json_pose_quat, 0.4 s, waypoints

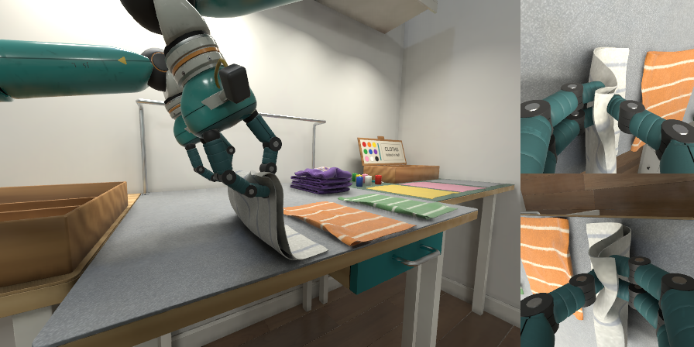R 437 -3 891, 23 -45 -86, -39 77 -51, 0, tips 0 -7 144, 12 7 146, -12 8 146. L 605 84 889, 23 -45 -86, 39 -77 51, 0, tips 0 6 143, 12 -10 146, -12 -8 146. Base. Head 0 5. Camera 182 0 927, 100 0 -9, 0 -100 0
{"right": {"position": [0.437, -0.003, 0.891], "rotation": [0.061, -0.222, 0.939, -0.256], "gripper": 0.000, "thumb": [0.000, -0.007, 0.144], "index": [0.012, 0.007, 0.146], "middle": [-0.012, 0.008, 0.146]}, "left": {"position": [0.605, 0.084, 0.889], "rotation": [0.256, 0.938, 0.226, 0.062], "gripper": 0.000, "thumb": [0.000, 0.006, 0.143], "index": [0.012, -0.010, 0.146], "middle": [-0.012, -0.008, 0.146]}, "base": [0.000, 0.000, 0.000], "head": [0.000, 0.086]}

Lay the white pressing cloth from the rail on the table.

{"right": {"position": [0.418, 0.034, 0.850], "rotation": [0.063, -0.221, 0.935, -0.268], "thumb": [0.000, 0.006, 0.138], "index": [0.012, -0.002, 0.142], "middle": [-0.012, -0.002, 0.141]}, "left": {"position": [0.588, 0.120, 0.848], "rotation": [0.269, 0.934, 0.225, 0.066], "thumb": [0.000, -0.005, 0.138], "index": [0.012, 0.001, 0.142], "middle": [-0.012, 0.001, 0.141]}, "head": [0.002, 0.087]}
